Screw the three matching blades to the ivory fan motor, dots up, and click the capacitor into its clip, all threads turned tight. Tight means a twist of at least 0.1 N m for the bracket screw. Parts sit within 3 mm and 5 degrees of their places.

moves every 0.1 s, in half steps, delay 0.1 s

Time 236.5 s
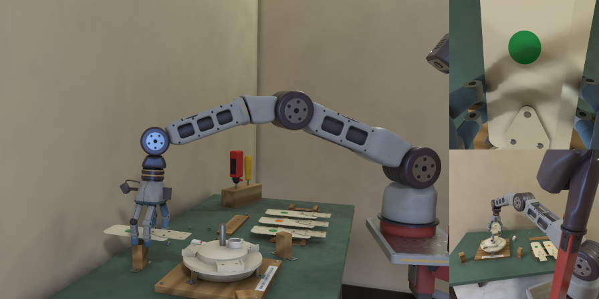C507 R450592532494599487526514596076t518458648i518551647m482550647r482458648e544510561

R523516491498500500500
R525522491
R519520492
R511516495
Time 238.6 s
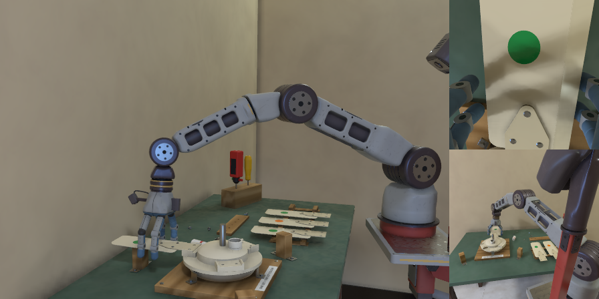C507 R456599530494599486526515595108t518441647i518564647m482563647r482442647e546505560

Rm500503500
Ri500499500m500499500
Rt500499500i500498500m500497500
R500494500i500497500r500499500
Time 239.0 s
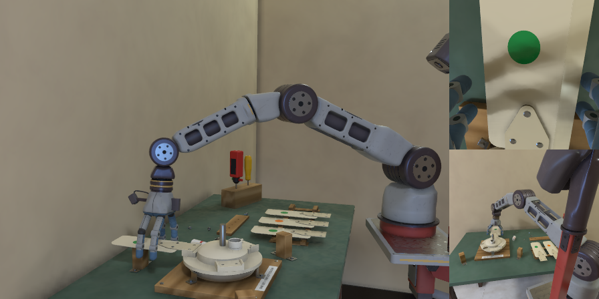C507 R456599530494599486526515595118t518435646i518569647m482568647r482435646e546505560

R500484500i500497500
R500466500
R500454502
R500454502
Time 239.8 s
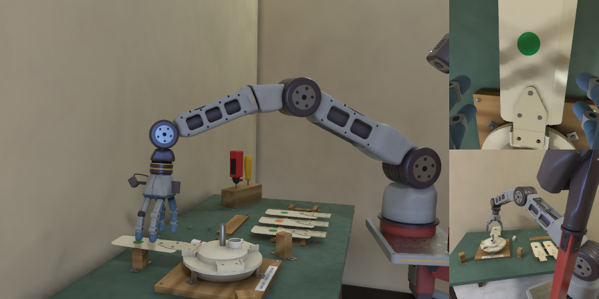C507 R456588530494599486526515595115t518434647i518565647m482566647r482434646e548501561

hold
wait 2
R503502508500488500500t500503500i500497500m500498500r500504500
R508502519502470500500t500507500i500493500m500494500r500508500
R516504534502446500500t500509500i500491500m500491500r500510500
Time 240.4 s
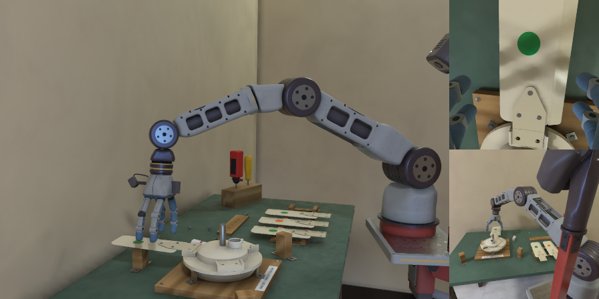C507 R456588531495599486523515596113t518435647i518565647m482565647r482435646e548501561

R523506546504428500500t500510500i500490500m500490499r500511500
R529508555504416500500i500489500m500490499r500511500
R531510557504410500500t500506500i500489500m500489500r500511500
R531510559504408500500t500505500i500488497m500489499r500512496
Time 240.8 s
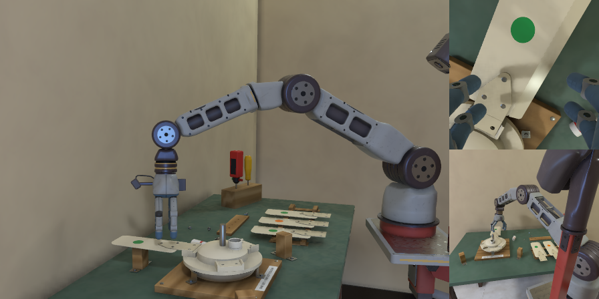C507 R461589540501599488474512596090t518446647i518553647m482554646r482448646e549498565

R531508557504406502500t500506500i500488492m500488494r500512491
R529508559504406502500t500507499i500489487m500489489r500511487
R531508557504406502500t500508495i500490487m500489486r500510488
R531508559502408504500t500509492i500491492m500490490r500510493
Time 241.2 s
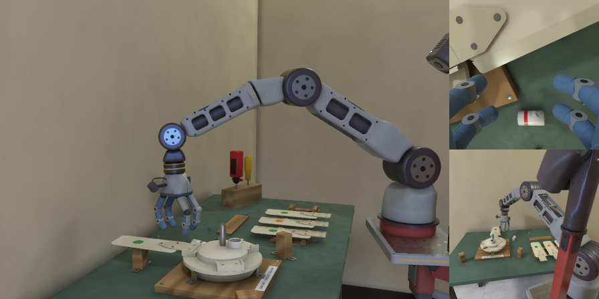C507 R468591553506600493419509558067t518454646i518537639m482538641r482464638e551493570

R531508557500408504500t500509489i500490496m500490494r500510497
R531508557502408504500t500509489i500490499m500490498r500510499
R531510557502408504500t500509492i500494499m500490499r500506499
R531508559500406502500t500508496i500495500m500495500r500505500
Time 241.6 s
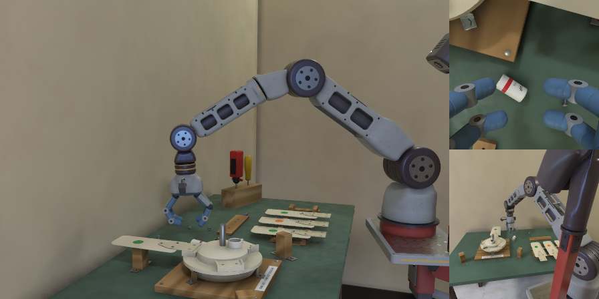C507 R474593565506600499400506493043t518466635i518525631m482526631r482476631e555487574

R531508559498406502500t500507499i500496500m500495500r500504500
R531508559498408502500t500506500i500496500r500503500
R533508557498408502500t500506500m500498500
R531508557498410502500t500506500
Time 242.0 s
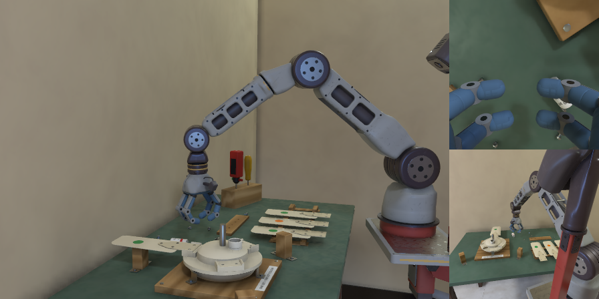C507 R481595578503600501427503431028t518475631i518520631m482519630r482481631e559481580

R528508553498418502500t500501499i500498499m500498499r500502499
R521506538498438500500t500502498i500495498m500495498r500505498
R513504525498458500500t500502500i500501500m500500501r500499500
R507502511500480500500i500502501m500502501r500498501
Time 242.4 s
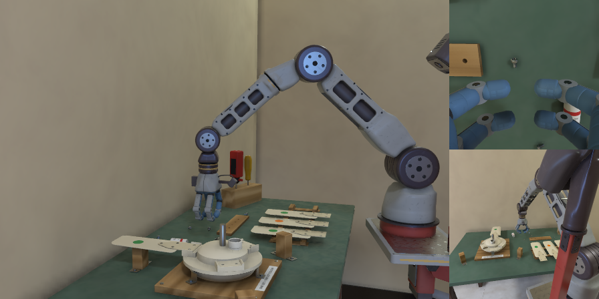C507 R487596589500600500477500403021t518480630i518517630m482517630r482483630e563477586

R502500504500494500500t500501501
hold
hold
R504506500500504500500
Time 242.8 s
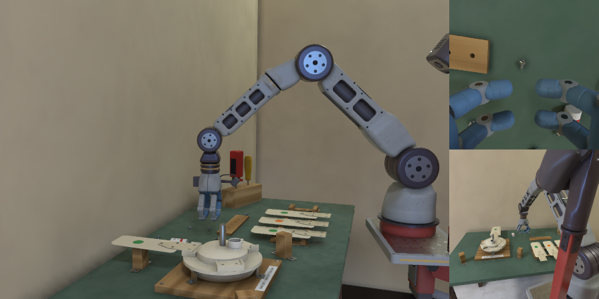C507 R488596590500600500486500401021t518482631i518519631m482519631r482482631e563477586

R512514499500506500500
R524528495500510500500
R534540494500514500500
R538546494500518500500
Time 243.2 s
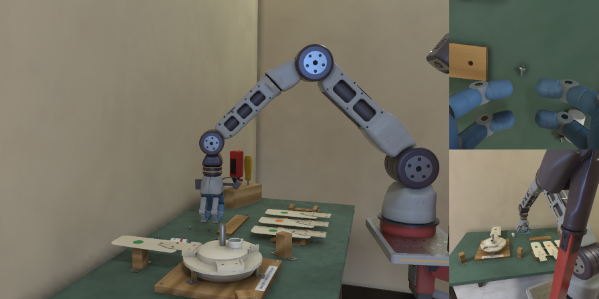C507 R490600590500600500482500402021t518482631i518519631m482519631r482482631e563477586

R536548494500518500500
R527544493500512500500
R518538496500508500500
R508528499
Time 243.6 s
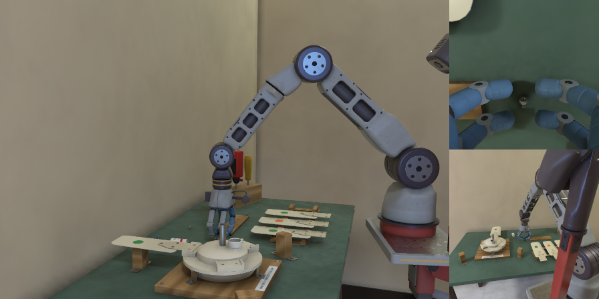C507 R497610588500600500471500404021t518482631i518519631m482519631r482482631e562478586

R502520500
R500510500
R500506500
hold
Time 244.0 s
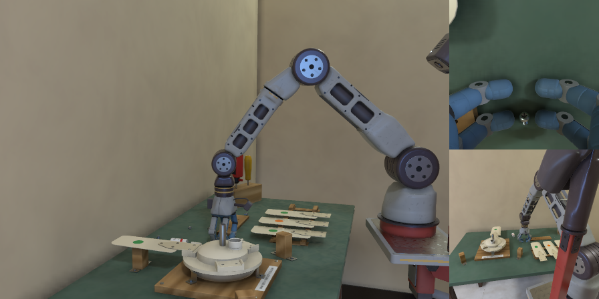C507 R498614588500600500469500405021t518482631i518519631m482519631r482482631e560480586

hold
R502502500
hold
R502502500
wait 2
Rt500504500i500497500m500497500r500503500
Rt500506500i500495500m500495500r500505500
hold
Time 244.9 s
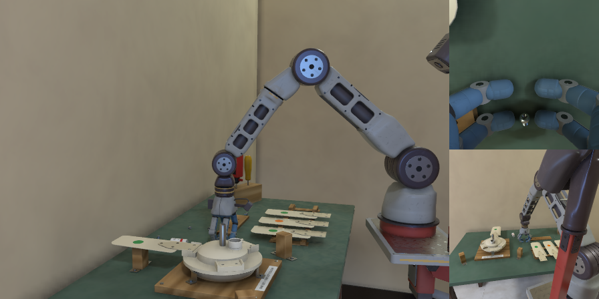C507 R499614588500600500469500405018t518484631i518517630m482517630r482483631e560479586

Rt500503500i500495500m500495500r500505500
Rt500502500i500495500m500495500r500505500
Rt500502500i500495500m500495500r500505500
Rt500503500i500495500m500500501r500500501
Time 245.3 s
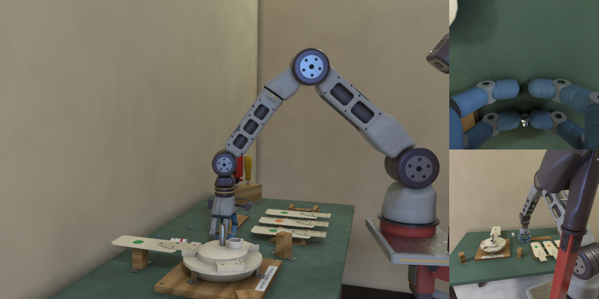C507 R499614588500600500469500405007t518488630i518511630m482512631r482488631e560479586

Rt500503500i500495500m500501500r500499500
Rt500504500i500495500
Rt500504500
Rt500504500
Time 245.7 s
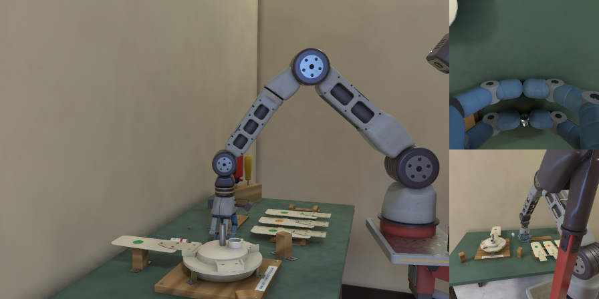C507 R499614588500600500469500405000t518492631i518506631m482513631r482488631e560479586

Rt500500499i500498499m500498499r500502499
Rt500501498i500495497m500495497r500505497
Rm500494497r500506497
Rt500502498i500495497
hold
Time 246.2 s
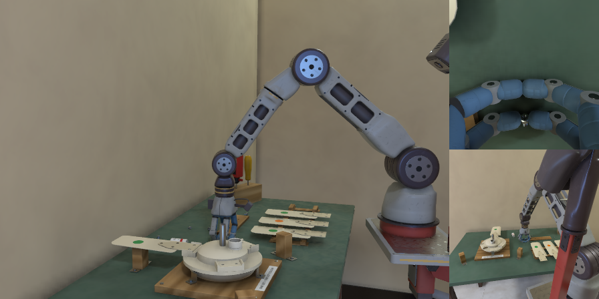C507 R499614588500600500469500405000t518492630i518505630m482511629r482489630e560480586

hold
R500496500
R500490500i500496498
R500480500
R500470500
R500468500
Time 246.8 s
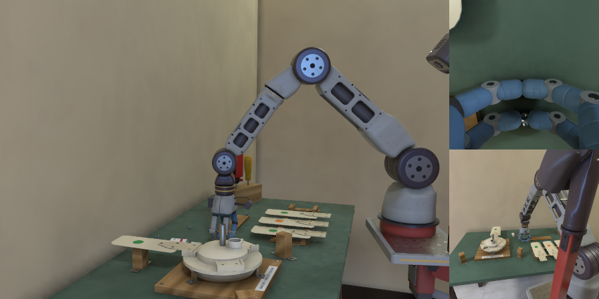C507 R499612588500600500469500405000t518492630i518505630m482511629r482489630e561478586

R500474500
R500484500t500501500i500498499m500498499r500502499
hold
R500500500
